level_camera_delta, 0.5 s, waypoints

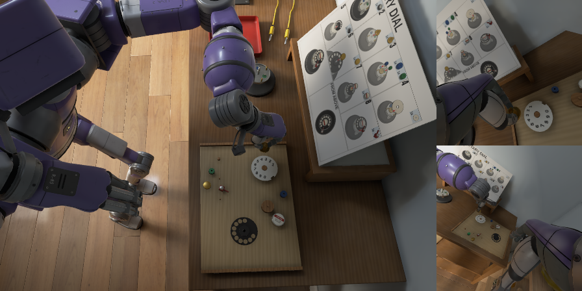R -188 530 136, 0 100 0, 100 0 -5, 96, tips 15 -12 123, 21 106 124, 4 106 125, -13 107 122. L 142 761 335, 0 100 0, -98 0 -21, 3, tips 16 -33 124, 16 -58 125, 7 -44 66, -10 -41 58. Base. Camera 1732, 2 92 40, 100 -2 0

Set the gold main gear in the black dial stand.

R500500500500500500500t500500500 L502493635500500501497t500487496i502512496m500499497r500499498 B500500500
